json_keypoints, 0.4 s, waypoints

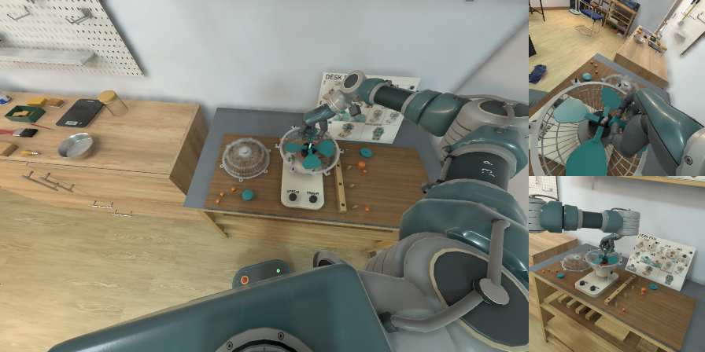R 523 -297 200, -21 7 -98, 32 95 0, 1, tips 19 34 106, 20 56 108, 7 45 63, -10 42 56, -22 41 51. Base. Head -14 60. Camera 118 -21 725, 48 -11 -87, -23 -97 0
{"arm": {"points": [548.2, -305.0, 317.5, 519.6, -307.0, 200.5, 526.5, -286.7, 200.4], "thumb": [18.6, 34.2, 106.1], "index": [19.9, 56.2, 107.7], "middle": [6.6, 45.2, 62.6], "ring": [-9.8, 42.5, 56.0], "little": [-21.9, 41.4, 50.6]}, "base": [0.0, 0.0, 0.000], "head": [-0.236, 1.052]}

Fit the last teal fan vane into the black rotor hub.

{"arm": {"points": [547.4, -304.0, 310.2, 518.8, -305.9, 193.3, 524.9, -286.6, 193.2], "thumb": [19.7, 41.3, 102.9], "index": [20.6, 48.6, 103.3], "middle": [6.7, 44.4, 63.1], "ring": [-9.9, 42.6, 55.8], "little": [-21.6, 41.4, 50.6]}, "base": [0.1, -0.1, 0.000]}
